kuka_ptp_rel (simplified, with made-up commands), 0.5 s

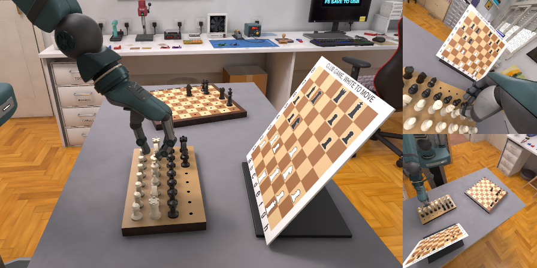R joints 16 20 117 7 0, 577 -131 966, 0 0 -100, 96 -28 0, 15, tips 15 32 124, 23 62 126, 7 61 126. Torso joints 615. Camera 675 -660 1274, -1 89 -46, 100 1 0

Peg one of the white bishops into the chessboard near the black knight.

PTP_REL {A1 1.20, A2 1.64, A3 -0.14, A4 -1.37, A5 0.06}
GRIP(14.5)
